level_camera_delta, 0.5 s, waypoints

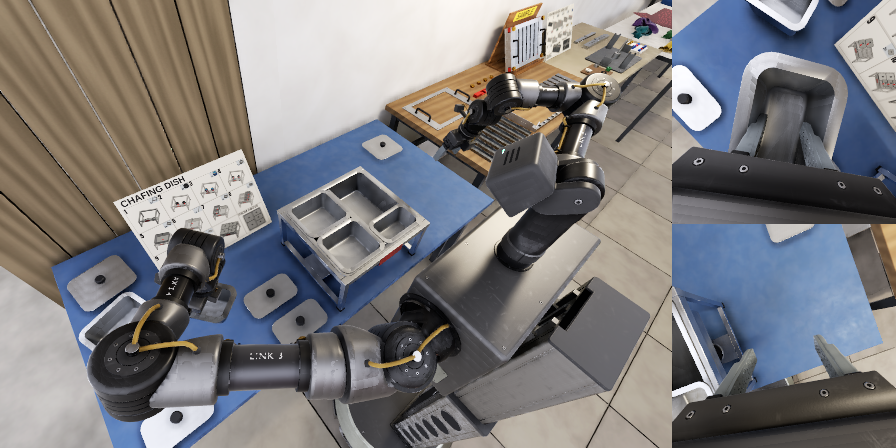R 440 686 885, -15 95 27, 86 0 50, 80. L -305 800 352, -31 95 6, 20 0 98, 46. Base. Camera 987, 5 78 62, 100 -7 0

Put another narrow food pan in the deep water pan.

R500500500 L622455595500567499515 B500500500
